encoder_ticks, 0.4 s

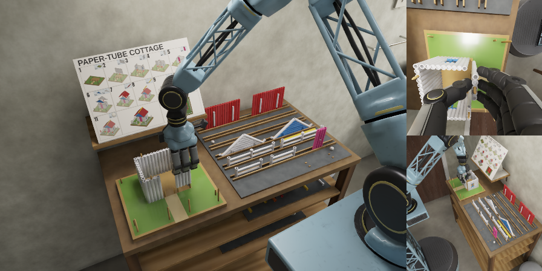R joints 10 46 40 111 -45 40 -119, 631 224 160, -1 1 -100, -100 6 1, 6, tips 0 -15 176, 30 13 178, 0 15 178, -30 13 178. Torso joints 605. Base. Camera -77 489 870, 70 -35 -62, -47 -88 -3
2159,2570,2505,3312,1541,2504,698,6,0,-15,176,30,13,178,0,15,178,-30,13,178,605,0,0,2048

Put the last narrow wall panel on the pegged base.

2161,2580,2506,3299,1545,2515,688,0,0,-2,170,30,7,175,0,8,176,-30,5,175,605,0,0,2048
